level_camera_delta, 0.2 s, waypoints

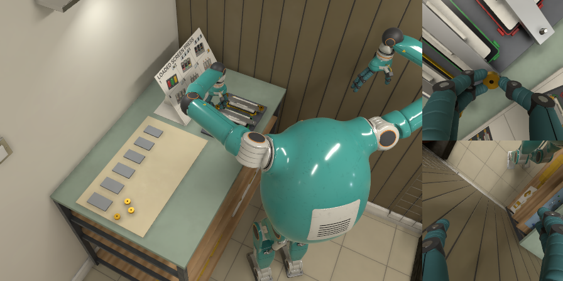R 666 1109 1167, 0 100 0, -97 0 -23, 126, tips 0 -75 146, 12 74 147, -12 74 147. L 35 1400 1319, 1 100 1, -97 1 -24, 14, tips 0 17 145, 12 -16 147, -12 -14 146. Base. Camera 2262, 0 79 62, 100 0 0

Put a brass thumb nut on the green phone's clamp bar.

R500500500 L501501500501555500486t500485493i500513495m500512495 B500500500
